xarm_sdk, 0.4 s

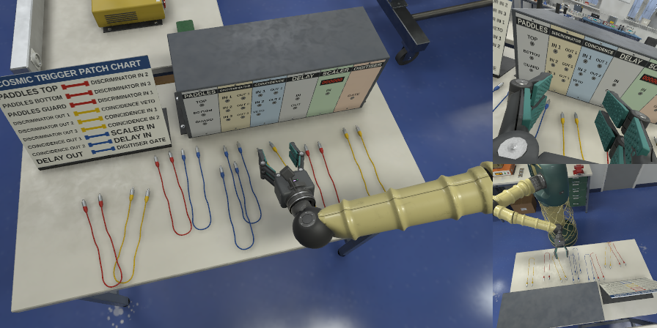R 823 -408 216, 84 -42 -34, -45 -89 0, 73. Camera 594 -68 989, 31 -31 -90, -67 -74 2
arm.set_servo_cartesian([822.6, -408.5, 216.1, 179.9, -70.3, -26.5])
arm.set_gripper_position(556)

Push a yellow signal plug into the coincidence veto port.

arm.set_servo_cartesian([860.2, -430.8, 134.9, 179.9, -70.2, -18.3])
arm.set_gripper_position(303)
